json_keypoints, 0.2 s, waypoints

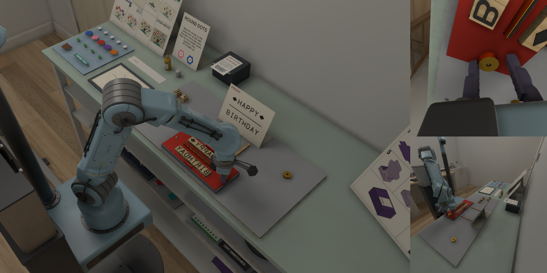R 376 -260 45, 1 -1 -100, 80 60 0, 37. Camera -190 -774 1087, 46 49 -74, 73 -68 0
{"arm": {"points": [375.7, -259.2, 165.0, 353.7, -277.0, 44.9, 399.3, -242.9, 45.0]}}

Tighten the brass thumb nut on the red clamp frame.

{"arm": {"points": [377.1, -257.7, 166.0, 363.2, -268.9, 45.9, 392.6, -248.1, 46.0]}}
